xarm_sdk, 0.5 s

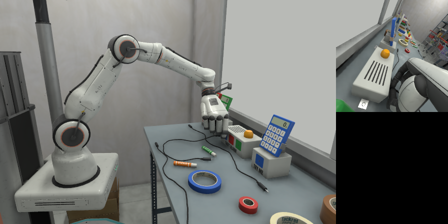R 654 140 36, 12 0 -99, 1 -100 0, 0, tips 21 54 153, 26 78 156, 9 64 89, -14 61 79, -31 60 72. Base. Camera 382 -712 401, 4 96 -27, 100 -4 0
arm.set_servo_cartesian([654.0, 139.7, 35.8, 179.9, -6.9, 0.8])
arm.set_gripper_position(0)
arm.move_thumb(21.5, 54.0, 153.2)
arm.move_index(26.2, 78.0, 155.9)
arm.move_middle(9.3, 63.7, 89.4)
arm.move_ring(-14.4, 61.1, 79.3)
arm.move_little(-31.5, 59.8, 71.9)
base.move(0.0, 0.0, 0.0)

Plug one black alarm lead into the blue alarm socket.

arm.set_servo_cartesian([651.2, 137.7, 35.4, 179.9, -7.1, 6.5])
arm.set_gripper_position(2)
arm.move_thumb(28.0, 76.7, 140.3)
arm.move_index(30.7, 56.3, 141.8)
arm.move_middle(9.3, 63.1, 89.7)
arm.move_ring(-14.9, 61.3, 78.9)
arm.move_little(-30.8, 59.7, 71.9)
base.move(0.5, 0.1, 0.0)
